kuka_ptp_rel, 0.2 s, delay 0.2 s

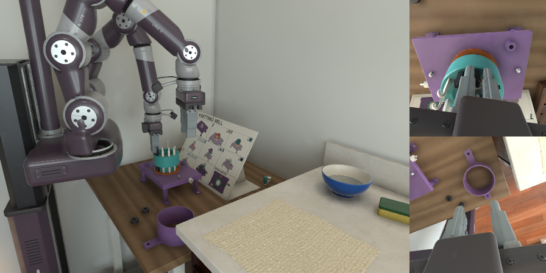R joints 10 -10 23 117 0 50 -10, 329 -234 352, 0 0 -100, 1 -100 0, 36. L joints -24 15 26 129 1 9 -157, 289 87 183, 0 0 -100, 1 100 0, 13. Torso joints 776. Base. Camera 84 -978 599, 35 88 -32, 93 -37 1

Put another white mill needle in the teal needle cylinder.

R: PTP_REL {A1 -0.01, A2 -0.05, A3 0.00, A4 0.05, A5 0.00, A6 -0.01, A7 0.02}
L: PTP_REL {A1 -0.10, A2 -1.73, A3 -1.01, A4 0.82, A5 -0.09, A6 1.90, A7 0.18}
L: GRIP(12.9)
